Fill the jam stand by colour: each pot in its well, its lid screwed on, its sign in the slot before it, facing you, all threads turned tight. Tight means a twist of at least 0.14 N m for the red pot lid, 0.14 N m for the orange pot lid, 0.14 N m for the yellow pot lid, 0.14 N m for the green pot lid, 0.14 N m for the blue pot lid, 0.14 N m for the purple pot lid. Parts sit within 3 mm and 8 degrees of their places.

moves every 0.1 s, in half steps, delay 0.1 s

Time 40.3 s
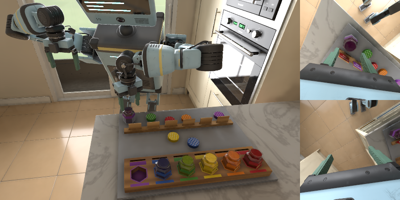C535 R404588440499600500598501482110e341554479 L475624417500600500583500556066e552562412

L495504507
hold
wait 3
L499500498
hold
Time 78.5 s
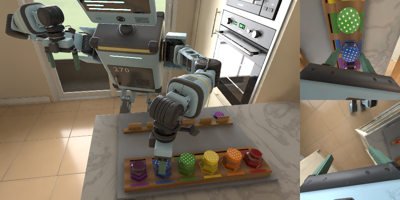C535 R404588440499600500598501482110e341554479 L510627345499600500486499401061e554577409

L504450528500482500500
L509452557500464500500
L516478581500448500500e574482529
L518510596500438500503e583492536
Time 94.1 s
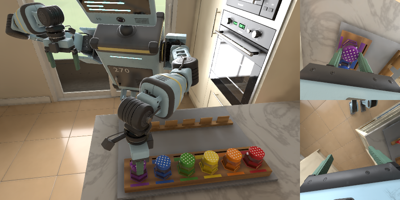C535 R404588440499600500598501482110e341554479 L490627342499600500487500599048e533575407

L500502500500594500500e504500502
L500502500500602500500
L500502500500606500500
L500502500500606500500
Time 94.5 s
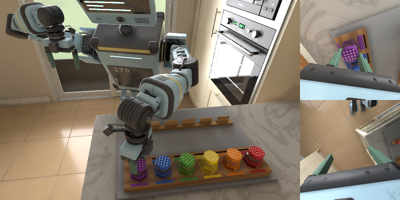C535 R404588440499600500598501482110e341554479 L490627342499600500558501581048e533576406

L500502500500606500500e499500498
L500502500500606500500
L500502500500604500500
L500502500500604500500
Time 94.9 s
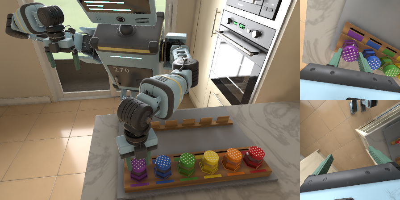C535 R404588440499600500598501482110e341554479 L490627342499600500599501516048e533577406

L500502500500606500500e503500501
L500502500500606500500
L500502500500606500500
L500502500500606500500
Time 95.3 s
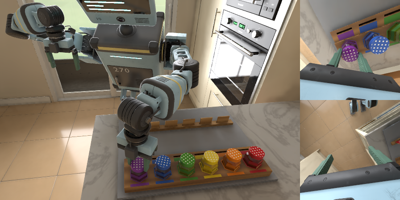C535 R404588440499600500598501482110e341554479 L490628342499600499580500441048e533577406

L500502500500606500500e500496500
L500502500500606500500
L498502501500602500500
L498502501500584500500
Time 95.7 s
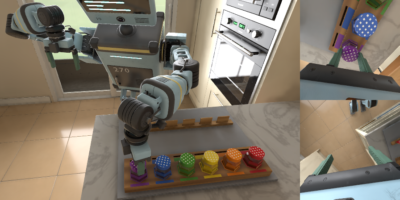C535 R404588440499600500598501482110e341554479 L490628342499600500516500401049e533578406

L498500501500564500500
L498500501499538498500
hold
L500500500500512500500
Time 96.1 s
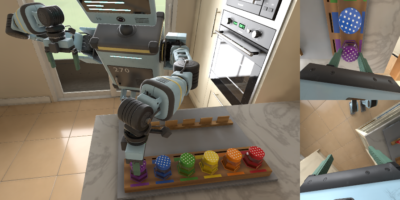C535 R404588440499600500598501482110e341554479 L490628342499600499490499401048e533578406

hold
L500500500500510500500
L500500500500510500500
hold
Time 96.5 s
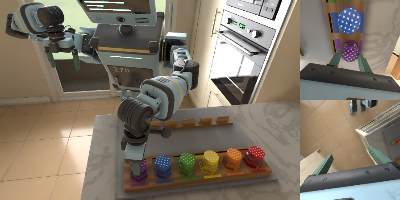C535 R404588440499600500598501482110e341554479 L489628342499600500488499401048e533578406

L500500500500504500514
hold
hold
hold
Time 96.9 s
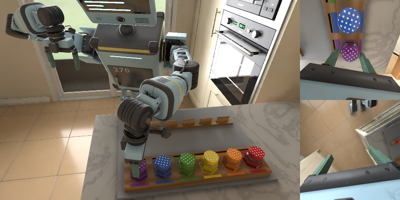C535 R404588440499600500598501482110e341554479 L489628342499600500487499401062e533578406

L501498502
L501482502500500500500
L500462504500498500495
L495450528500496500500
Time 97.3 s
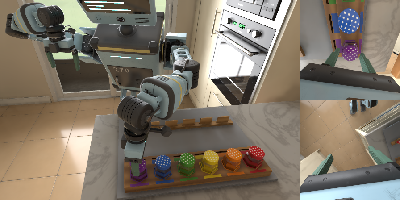C535 R404588440499600500598501482110e341554479 L490624342499600500487499401062e533576406

Re502500499 L490452556500494500487e553466509
L489482578500490500500e570478511
L490512591500488500492e572496510
L487528599502486499500e567504513
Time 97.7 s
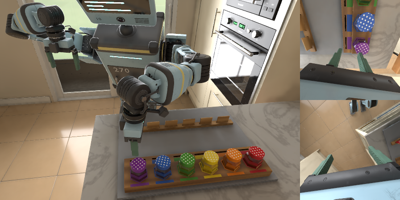C535 R404588440499600500598501482110e341554480 L487619358499600499493499400041e547572408

L485532607503486501492e554504511
L484534610501486502500
L484532610501486502493
L485534607503486501500
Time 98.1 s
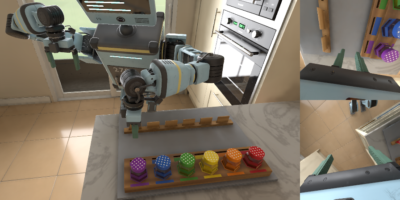C535 R404588440499600500598501482110e341554480 L485626381499600499504499400026e558573410

L486532600503486501500e517502506
L488524580502488499500e508500502
L491516558502492499500e504506500
L494510531e502506499
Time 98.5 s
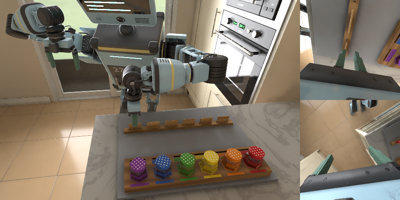C535 R404588440499600500598501482110e341554480 L482631399500600499512500401026e560574411

L499504510501500502497
L500502500500500500500
hold
L500500500
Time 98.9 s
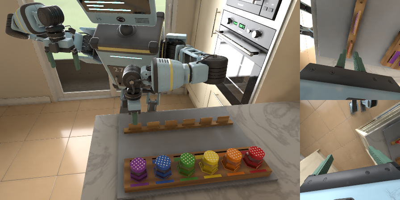C535 R404588440499600500598501482110e341554479 L482632400500600500512500401023e560575411

hold
hold
L500514500
L498528501
L498534501
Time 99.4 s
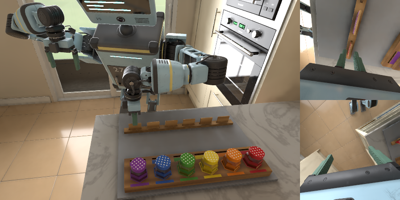C535 R404588440499600500598501482110e341554479 L482635400500600500512500401023e560576411

L499530498
L500522500
L500510500500500500477
hold
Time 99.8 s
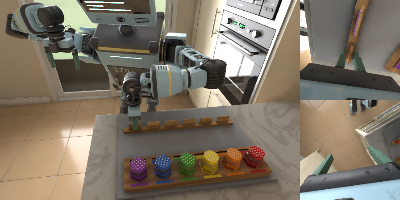C535 R404588440499600500598501482110e341554479 L482640400500600500512500401023e559579410

hold
hold
hold
hold
L500496500
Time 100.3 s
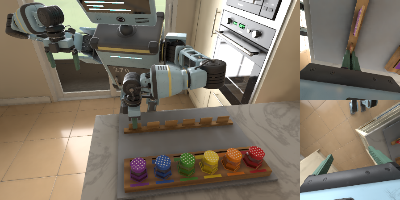C535 R404588440499600500598501482110e341554480 L482640400500600500512500401004e559579410

L502478499
L508454498e507472505
L534436492e530462517
L566434483
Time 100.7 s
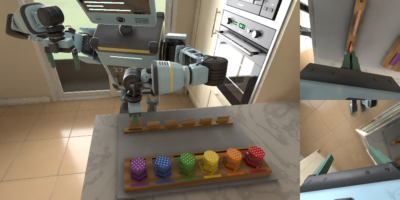C535 R403588440499600500598501482110e341554479 L485631399500600500512500401004e563574412

L598460474
L618492469
L624506467
L624508467e584514558
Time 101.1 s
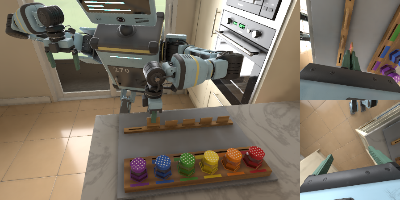C535 R404588440499600500598501482110e341554479 L509626392499600500512500401004e582575422

L624508467e572512558
L624506467e566516559
L625508468e555514556
L625506468
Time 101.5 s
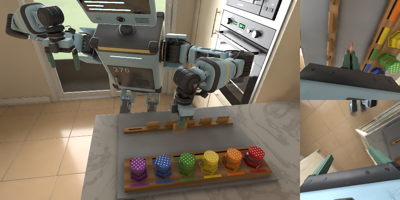C535 R404588440499600500598501482110e341554480 L536628385499600500512500401004e597578435

L624504467
L624506467
L624508467
L624508467
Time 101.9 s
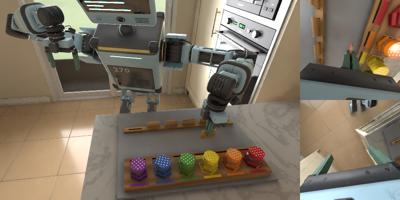C535 R404588440499600500598501482110e341554480 L564629377499600500512500401004e604582444

L619506467
L611506469e508498509
L581510477
L549514486
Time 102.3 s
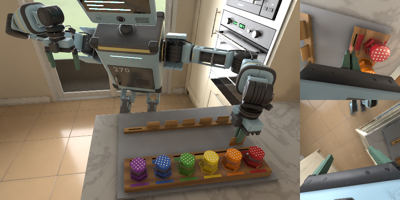C535 R404588440499600500598501482110e341553480 L587631371499600499512499401004e606582447

L521514493
L505504497
hold
hold
L499508498
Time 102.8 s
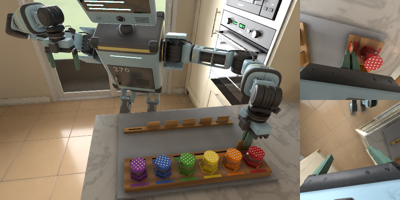C535 R404588440499600500598501482110e341553480 L590632370500600499512499401004e606583447

L497516499
L498516501
L500514500
L500516500
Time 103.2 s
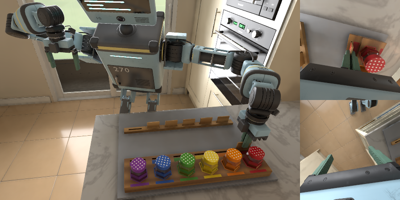C535 R404588440499600500598501482110e341553480 L589635370500600499512499401004e606583447

L500516500
L500510500
hold
hold
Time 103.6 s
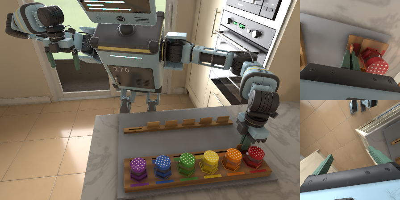C535 R404588440499600500598501482110e341553480 L589637370500600499512499401004e606584447

hold
L500502500500500500514
hold
hold
hold
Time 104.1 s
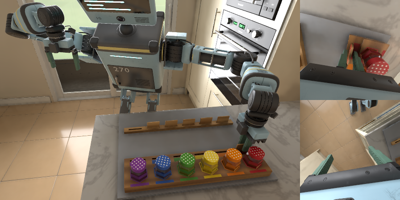C535 R404588440499600500598501482110e341553480 L589638370500600499512499401018e606584447

L500486500
L500462500
L497444520
L492440555
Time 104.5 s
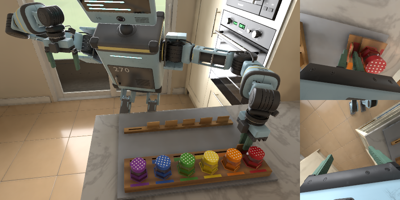C535 R404588440499600500598501482110e341553480 L589632370500600499512499401018e606583448

L487460590500500500503
L485494615
L484520626
L484526629e529530608
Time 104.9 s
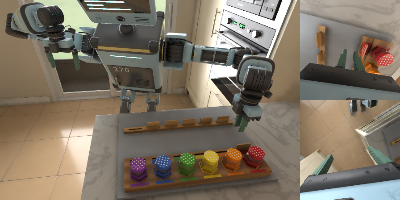C535 R404588440499600500598501482110e341553480 L587627391500600498512498401021e614585467

Re501508497 L484524610e517532591
L487518579
L491512544501500502503
L496508521
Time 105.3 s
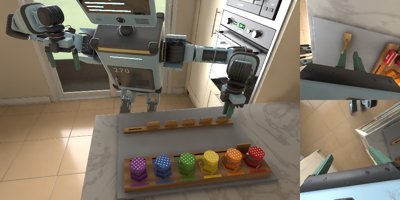C535 R404588441499600500598501482110e341554479 L584631411500600498512498401023e617590482

hold
hold
hold
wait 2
L500516500
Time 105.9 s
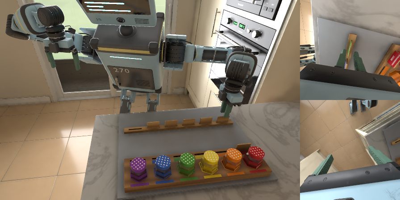C535 R404588440499600500598501482110e341554479 L584632413500600499512499401024e617590483

L502530499
L502534499
L500530500
L500520500
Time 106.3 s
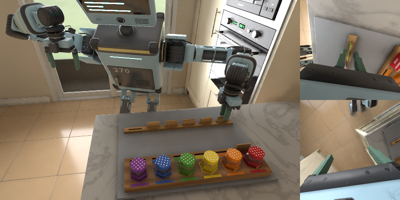C535 R404588440499600500598501482110e341554479 L584638413500600499512499401024e617590484

L500510500500500500476
hold
hold
hold
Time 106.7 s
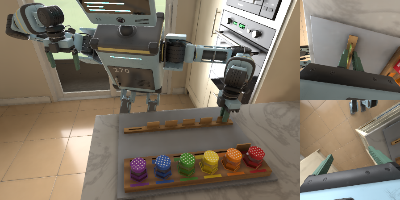C535 R404588440499600500598501482110e341554479 L584640413500600499512499401005e617590484

hold
hold
L500496500
L500480500
L495460496
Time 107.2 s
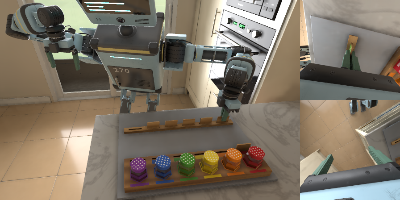C535 R404588440499600500598501482110e341554479 L584639413500600499512499401004e617590484

L475448477
L452448456
L431468436
L420492424
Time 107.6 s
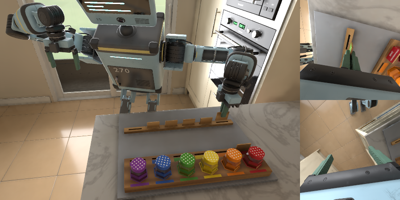C535 R404588440499600500598501482110e341554479 L577628406500600499512499401004e615587470

Re500498500 L415504419e464470392
L413506420
L414502418
L413506420
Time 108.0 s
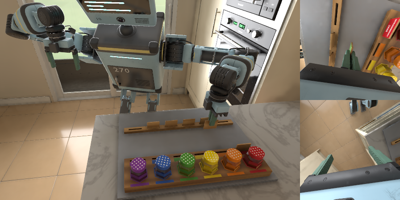C535 R404588440499600500598501482110e341554479 L558629389500600500512500401004e605581447

L413504420
L413506420
L417506423e425490421
L425504430e426488434
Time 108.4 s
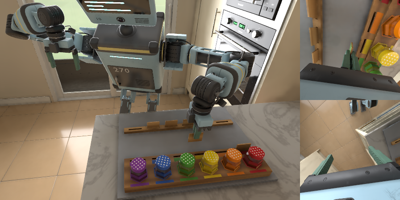C535 R404588440499600500598501482110e341554479 L539630372500600500512500401004e589579427

L448510449
L470516471
L489512488
hold
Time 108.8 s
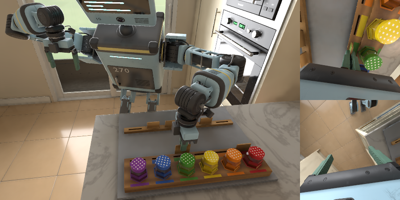C535 R404588440499600500598501482110e341554479 L528632362500600499512500401004e581579420

hold
hold
hold
L500508500
L500516500
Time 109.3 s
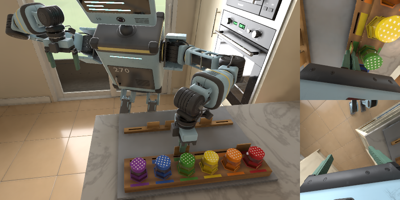C535 R404588440499600500598501482110e341554479 L528633362499600499512499401004e581579421

L502518499
L502514499
L500514500
L500518500
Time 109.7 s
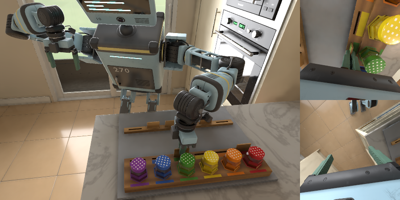C535 R404588440499600500598501482110e341554479 L528636362499600499512499401004e581580420

hold
hold
hold
L500500500500500500514
hold
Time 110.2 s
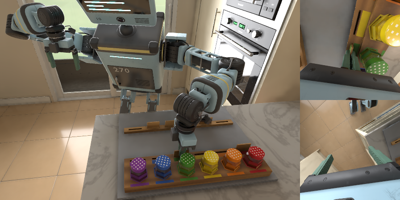C535 R404588440499600500598501482110e341554479 L528638362499600499512499401004e581581420

hold
hold
L500488500
L500464500
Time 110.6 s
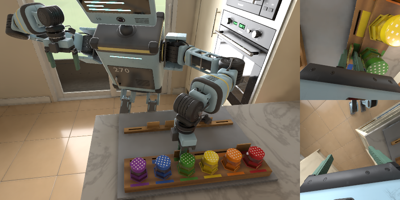C535 R404588440499600500598501482110e341554479 L528638362499600499512499401018e581581420

L497444520
Re500500500 L492438555e525470523
L487460590500500500503e540478535
L483494616e549496541
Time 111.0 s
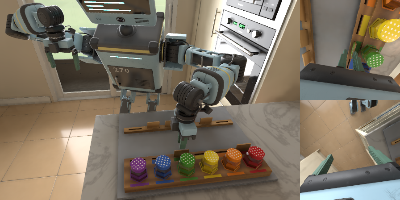C535 R404588440499600500598501482110e341554479 L527626370499600499512499401018e586576425

L483520627503500501504e545510539
L483526627e542512538
L484522610e530510529
L490518579e517508518
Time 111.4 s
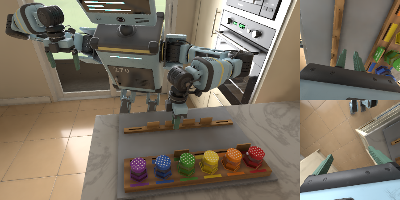C535 R404588440499600500598501482110e341554479 L524630397499600499512499401023e595578433

L493514545e510504510
L496508518
hold
L498500501500500500500
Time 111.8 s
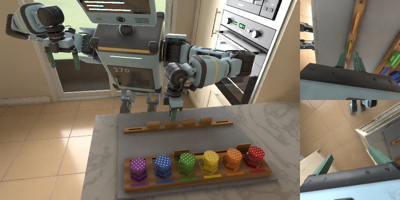C535 R404588440499600500598501482110e341554479 L523632405499600500512500401023e596578434

hold
L500500500
L500508500
L500522500
